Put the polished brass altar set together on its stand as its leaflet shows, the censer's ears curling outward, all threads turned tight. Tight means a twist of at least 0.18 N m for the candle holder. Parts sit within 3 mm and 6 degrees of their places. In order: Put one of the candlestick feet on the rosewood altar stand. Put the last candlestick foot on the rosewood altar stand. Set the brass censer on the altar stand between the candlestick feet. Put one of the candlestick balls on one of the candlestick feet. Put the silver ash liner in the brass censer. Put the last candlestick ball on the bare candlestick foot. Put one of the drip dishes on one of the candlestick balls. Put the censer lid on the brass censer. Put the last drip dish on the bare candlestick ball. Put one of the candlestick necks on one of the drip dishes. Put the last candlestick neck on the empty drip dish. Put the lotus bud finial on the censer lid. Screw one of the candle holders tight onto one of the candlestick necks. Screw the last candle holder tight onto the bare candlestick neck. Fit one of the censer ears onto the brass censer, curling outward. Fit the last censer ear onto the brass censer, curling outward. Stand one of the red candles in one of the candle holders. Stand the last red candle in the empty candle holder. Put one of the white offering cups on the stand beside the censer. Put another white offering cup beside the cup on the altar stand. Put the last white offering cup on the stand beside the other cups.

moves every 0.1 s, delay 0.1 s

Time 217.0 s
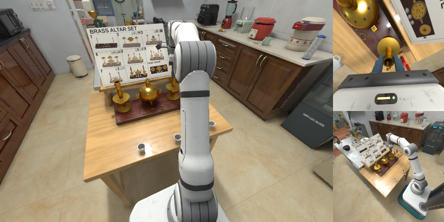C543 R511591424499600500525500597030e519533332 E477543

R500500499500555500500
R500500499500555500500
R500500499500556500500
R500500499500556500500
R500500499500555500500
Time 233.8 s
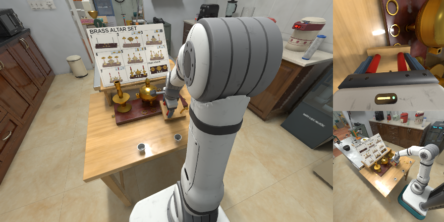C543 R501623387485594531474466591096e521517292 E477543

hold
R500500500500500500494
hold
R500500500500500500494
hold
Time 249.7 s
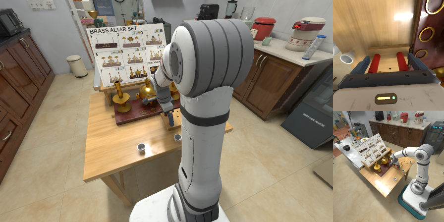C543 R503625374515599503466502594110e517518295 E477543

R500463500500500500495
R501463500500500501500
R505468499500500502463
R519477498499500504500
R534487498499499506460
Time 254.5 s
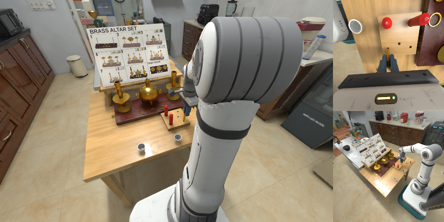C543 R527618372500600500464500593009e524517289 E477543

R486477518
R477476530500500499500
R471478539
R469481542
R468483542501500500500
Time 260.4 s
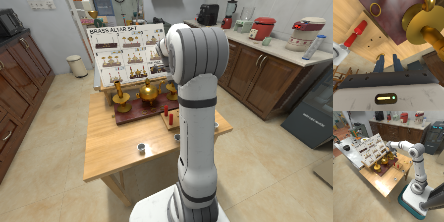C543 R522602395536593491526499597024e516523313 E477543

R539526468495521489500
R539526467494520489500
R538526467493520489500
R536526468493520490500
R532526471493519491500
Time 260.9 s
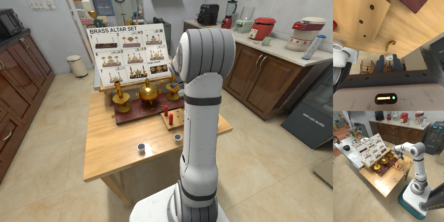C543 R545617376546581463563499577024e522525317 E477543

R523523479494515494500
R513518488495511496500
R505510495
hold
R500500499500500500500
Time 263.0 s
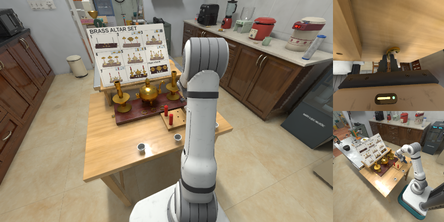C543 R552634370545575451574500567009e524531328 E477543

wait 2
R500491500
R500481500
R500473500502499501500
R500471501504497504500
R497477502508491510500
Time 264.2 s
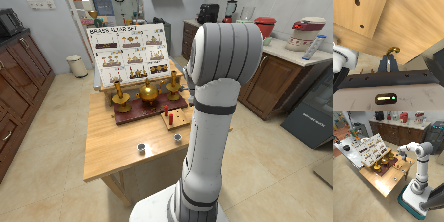C543 R548620372529593479554502584009e525520304 E477543

R483499503509483523500
R482499502508483523500
R482499501506483524500
R482499500504482525500
R482499500502482525500
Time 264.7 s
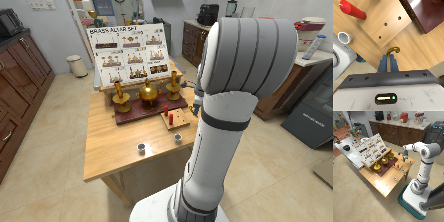C543 R539619373490599498523504597009e528517294 E477543

R482499499501482525500
R483500498499482525500
R484501497498482524500
R486502497496482524500
R488502496495482523500
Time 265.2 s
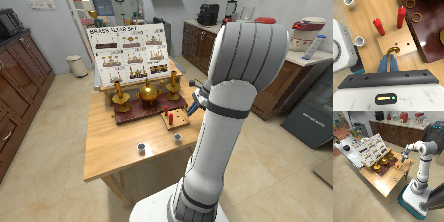C543 R529619373449585488487506599009e534521305 E477543

R493505497496486518500
R496507498497492512500
R498504498498496505500
hold
R500500499500500500500
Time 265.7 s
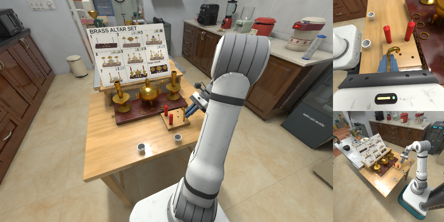C543 R526622371432567470464506593009e540527318 E477543

hold
hold
hold
R500501500
R500503500
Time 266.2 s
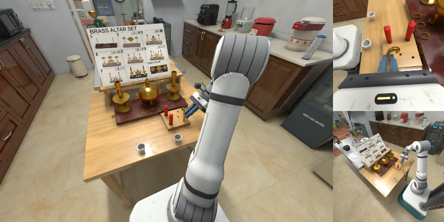C543 R526622371432567470464506593009e540527319 E477543

R500504500
R500504500
R500505500
R500505500
R500504500
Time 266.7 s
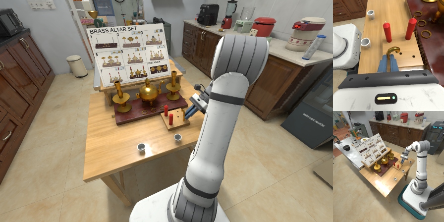C543 R526624371432567470464506593009e540528320 E477543

R500504500
R500504500
R500504500
R500505500
R500505500
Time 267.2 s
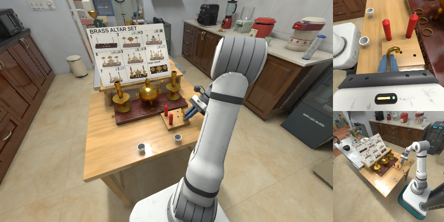C543 R526627371432567470464506593009e541529321 E477543

R500503500
R500500500
hold
hold
hold
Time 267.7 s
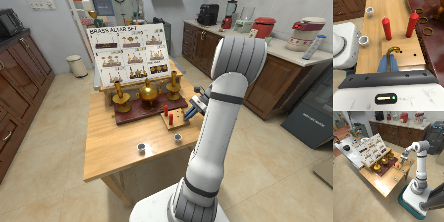C543 R526627371432567470464506593009e541529322 E477543

hold
hold
R500500500500500500513
hold
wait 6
R506494503
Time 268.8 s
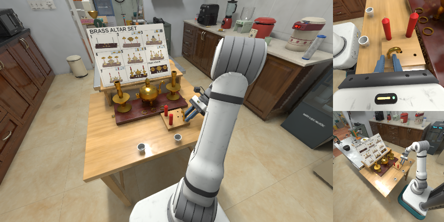C543 R526627371432567470464506593022e541529322 E477543

R513487506
R519481508501502499500
R520480510501506497500
R514483509502514493500
R506488507502522488500
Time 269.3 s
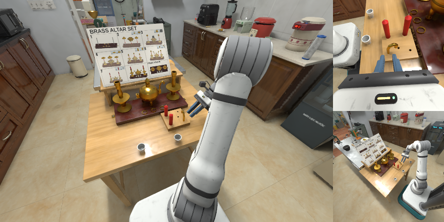C543 R533620375432569473468505595022e542528319 E477543

R498489504502526486500
R496490503501527485503
R494491502500528485500
R492491500499528485500
R492491499497527485500
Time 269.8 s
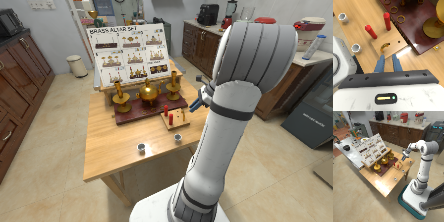C543 R533614377447584504516505599022e534519300 E477543

R491491498495527486500
R491491498494527487500
R491492497493527487500
R491493496491527487500
R491495495490527489500
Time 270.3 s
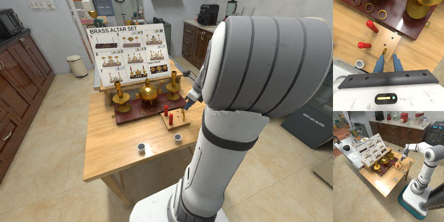C543 R528610376476596516563503577025e525516284 E477543

R492497495490526490500
R494500495490524492500
R496503496491520494500
R498504498494514496500
R499503499497507498500
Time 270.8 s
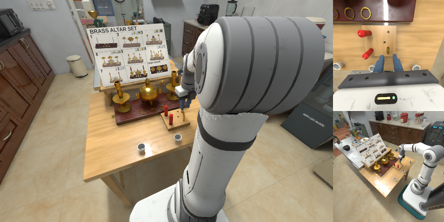C543 R524609373498600504591500542025e524516285 E477543

hold
hold
hold
hold
R500508500
R500517500
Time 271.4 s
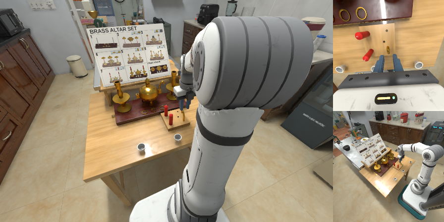C543 R524610373500600501593500536025e523516286 E477543

R500525500
R500528500
R500525500
R500518500
R500509500
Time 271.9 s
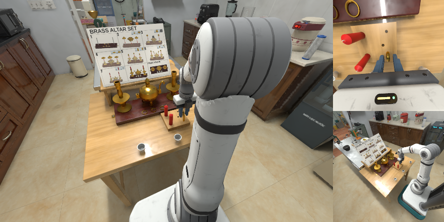C543 R524623373500600501593500536025e523517292 E477543

R500503500
hold
R500499500500500500475
hold
hold
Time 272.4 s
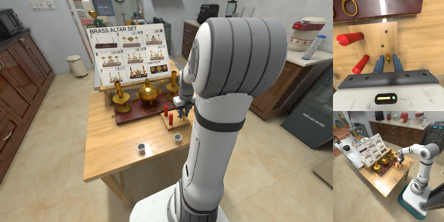C543 R524624373500600501593500536017e523517293 E477543

hold
R500500500
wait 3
R500497500
R500493500
R500490500
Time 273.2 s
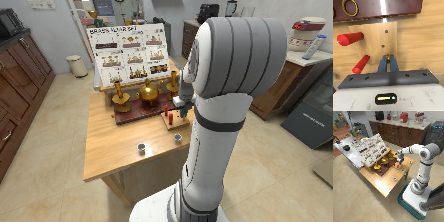C543 R524624373500600501593500536009e523517293 E477543

R500490500
R500491500
R500492500
R500495500
hold
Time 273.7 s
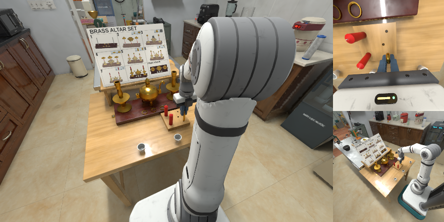C543 R524619373500600501593500536009e523517291 E477543

R500499500
hold
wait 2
R499490500500498500500
R495479502500493500500
R484469508500485500500
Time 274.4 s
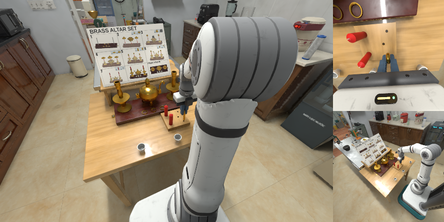C543 R524617373500600501593500537009e523517290 E477543

R472466513500478500500
R462467517500474501500
R456471519500473501500
R453476522500473501500
R452479522500474501500
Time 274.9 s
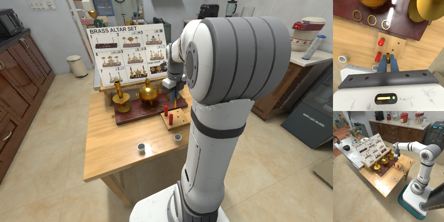C543 R505599381499600501567500574009e520517293 E477543

R452481522501474501500
R452482522501474501500
R451483522500473501500
R450486522500472501500
R451492522500471502500
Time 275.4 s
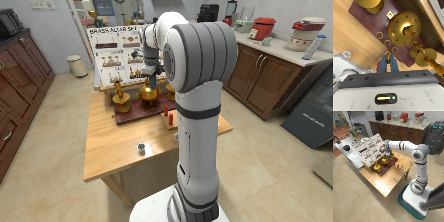C543 R481590392498600501528500596009e513520304 E477543

R453498521500470502500
R459510519501470501500
R467520514501472501500
R481524508500480501500
R493522504500488501500
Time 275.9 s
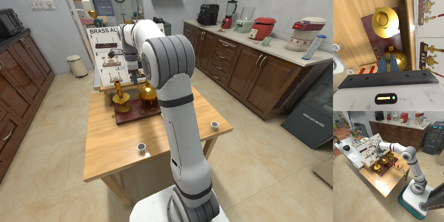C543 R458592401497600500474500596009e501528319 E477543

R499513501
hold
hold
R500499500500500500500
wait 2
R500500499
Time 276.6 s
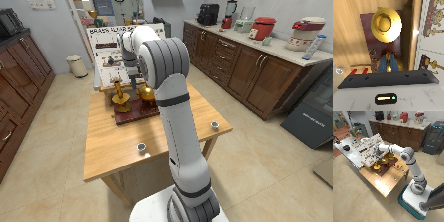C543 R456598403496600499463499593009e500530321 E477543

R500502500
R500503500
R500504500
R500504500
R500505500
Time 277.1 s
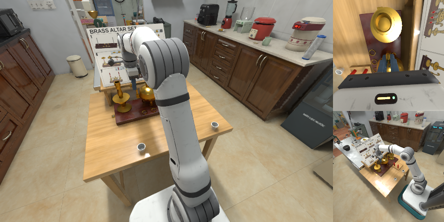C543 R456599403496600499464499593009e500530321 E477543

R500506500
R500506499
R500505499
R500504500
R500504500
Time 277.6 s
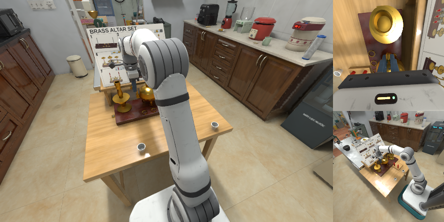C543 R456602402496600499464499593009e500530321 E477543

R500505500
R500505500
hold
R500502500
hold
hold
R500500500
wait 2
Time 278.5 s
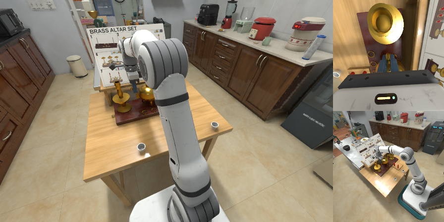C543 R456604403496600499464499593009e500530321 E477543

hold
R500500500500500500515
hold
hold
hold
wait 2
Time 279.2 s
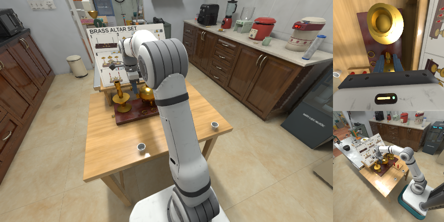C543 R456604403496600499464499593024e500530321 E477543

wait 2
R500491500
R501482500
R501474499
R503472498500500500513
R512478492
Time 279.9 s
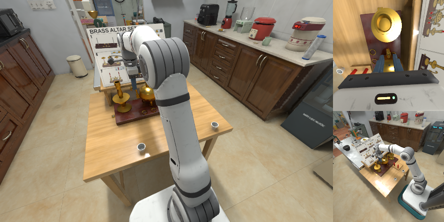C543 R456596402496600499463499593024e500530320 E477543

R524489485500500499531
R535499477
R542507473500500499539
R546511471
R546513471500501499538
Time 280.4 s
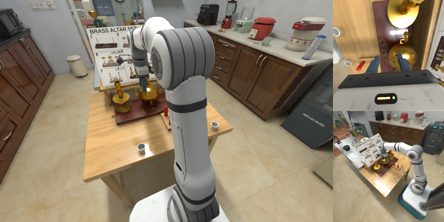C543 R475595391497600500464499593061e511521306 E477543

R545513471
R545513471500500498535
R544514472
R540516475500500499522
R530516482
